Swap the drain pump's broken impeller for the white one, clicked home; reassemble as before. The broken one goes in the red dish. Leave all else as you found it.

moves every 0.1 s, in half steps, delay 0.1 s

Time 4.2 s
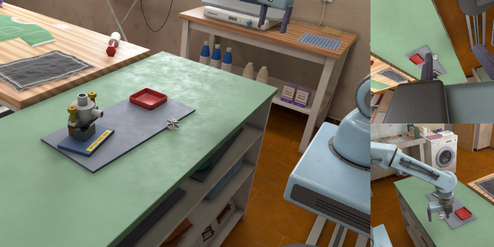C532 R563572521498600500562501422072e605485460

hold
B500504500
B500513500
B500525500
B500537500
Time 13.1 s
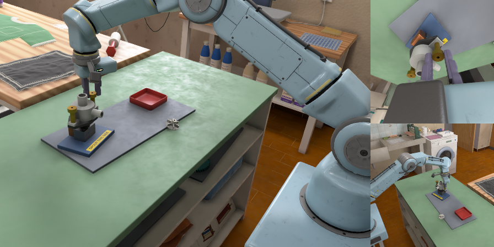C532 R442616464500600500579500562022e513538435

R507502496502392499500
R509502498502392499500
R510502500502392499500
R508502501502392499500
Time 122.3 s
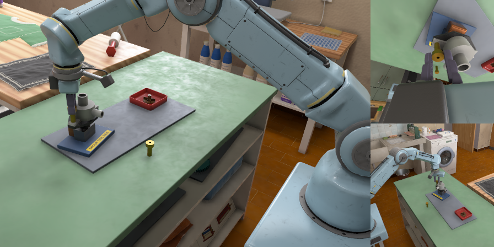C532 R437616441500600500492500600022e507533415

R490500503500608500500
R489500506500606500500
R492500509500606500500
R495500509500608500500
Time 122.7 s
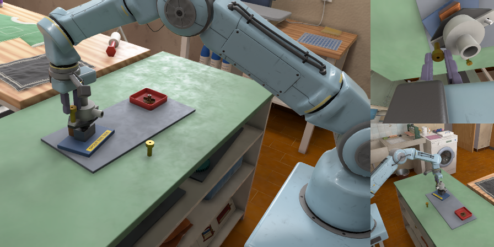C532 R435616442500600500566500575022e504536410

R496500511500608500500
R498500510500606500500
R500500510500608500500
R503500510500606500500
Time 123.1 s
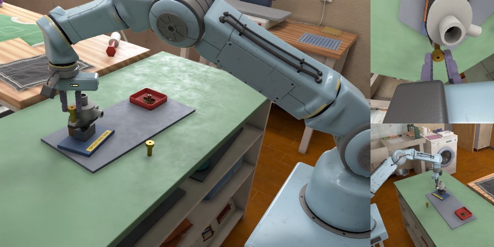C532 R434616443500600499599500514022e501539406

R505500509500608500500
R506500508500606500500
R508500506500606500500
R509500505500606500500
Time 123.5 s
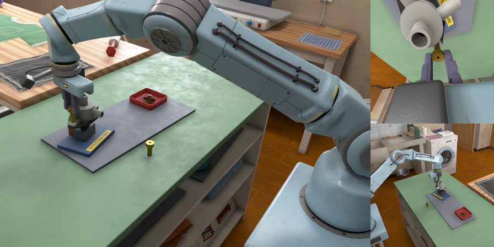C532 R435616446500600499572500431022e499542402

R511500504500608500500
R511500501500608500500e488520466
R512500498500606500500e488520466
R510500497500608500500
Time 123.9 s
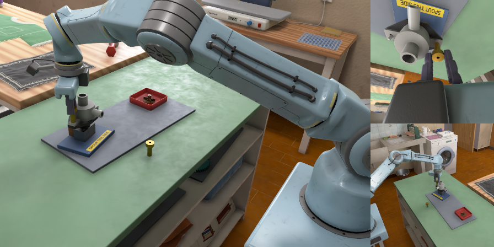C532 R436616447500600500511500401022e497545396

R509500495500606500500
R508500494500602500500
R506500492500588500500
R503500495500564500500
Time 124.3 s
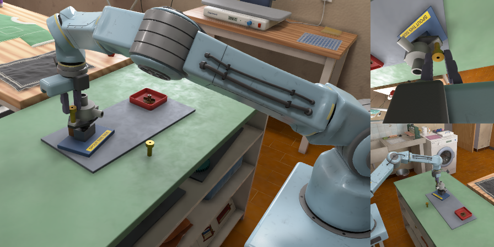C532 R438616446500600500436500424022e495550390

R502500496500534500500
hold
hold
R500500500500498500510
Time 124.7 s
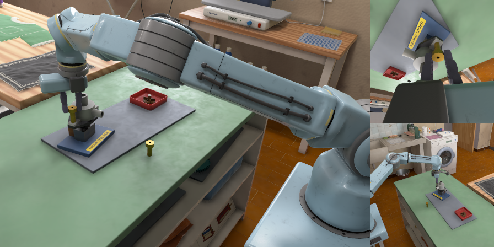C532 R439616445500600500411500455022e494552387

R500500500500492500506
R501500502500472500500
R499500506500450500500
R498500510500424500500
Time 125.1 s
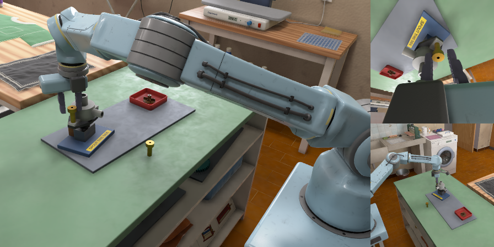C532 R439616445500600500413500450028e495551388

R493500511500406500500
R489500506500396500500
R488500504500396500500
R488500502500396500500
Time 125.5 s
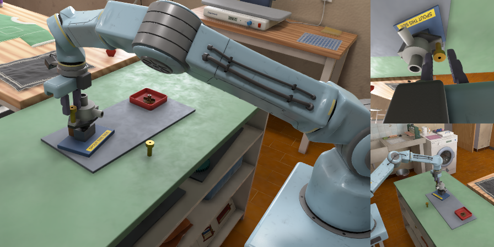C532 R438616447500600500466500406028e497546394

R489500499500394500500
R489498496500396500500
R491500495502396499500e504494517
R491500495502396499500
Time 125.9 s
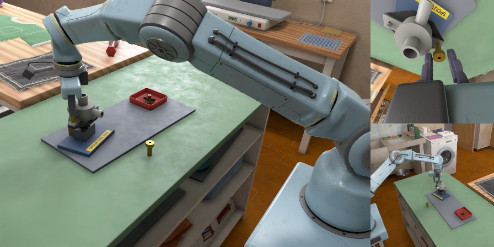C532 R436616447500600500534500406028e499543400

R492500491499396498500
R495498491499396498500
R496500488500394500500
R497500487500396500500
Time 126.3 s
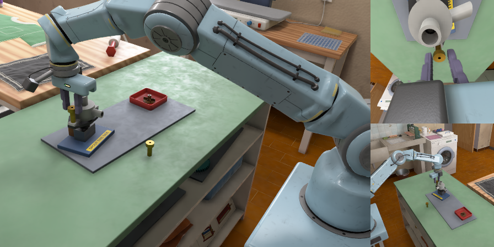C532 R434616446500600500590500457028e500541404

R501500489500396500500
R504500489500396500500
R506500488500396500500
R508500491500396500500
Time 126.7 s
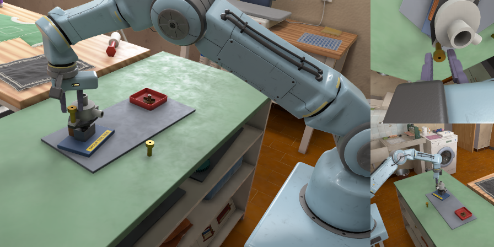C532 R434616443500600500590500543028e503538408

R508500494500398500500
R511500494502398499500
R512500496502396499500
R512498498500396500500
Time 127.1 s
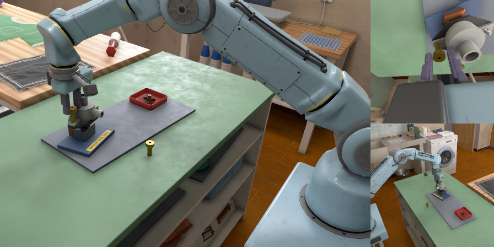C532 R436616441500600500533500594028e506534412

R513500503500394500500
R511502504500396500500
R509500505500396500500
R509498508500396500500
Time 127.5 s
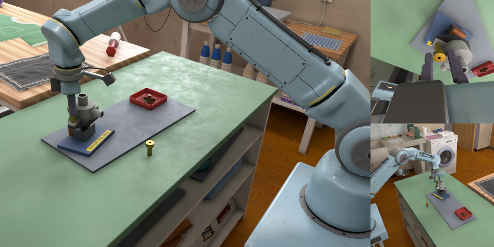C532 R438616441500600500456500590028e509532418

R509500508500396500500e512498524
R506500511500396500500
R502500512500398500500
R500500510500416500500
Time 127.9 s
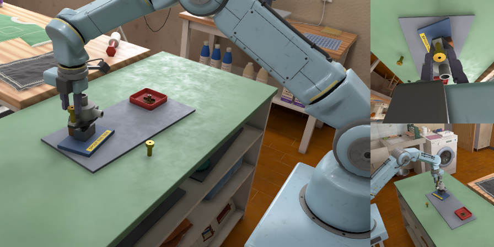C532 R440616443500600500406500533028e512531424

R498500507500438500500
R498500504500466500500
R498500501500488500500
hold
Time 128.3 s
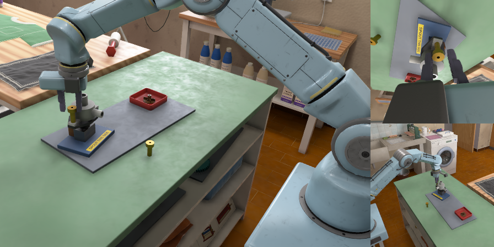C532 R440616445500600500401500487028e513532428

hold
R499500498500502500487
R499500498500508500500
R499500496500526500500
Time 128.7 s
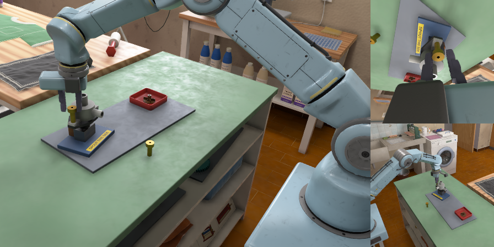C532 R440616445500600500401500486023e513532428

R499500493500546500500
R498502491498570501500
R497502490498590501500
R495502491500598500490
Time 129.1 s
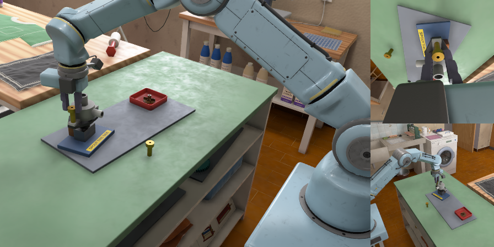C532 R440616444500600500402500518022e512532425

R494502492500598500500
R492502494500598500500
R492502494500598500500
R491502495500598500500
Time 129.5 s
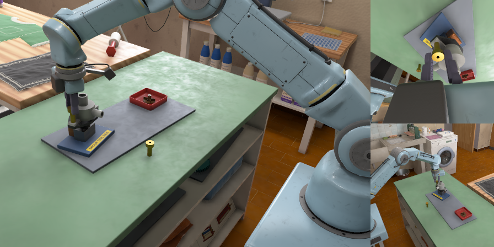C532 R439616442500600500439500580021e510532419

R489502496500600500500
R489502499500600500500
R488502502500598500500
R490502503501598502500
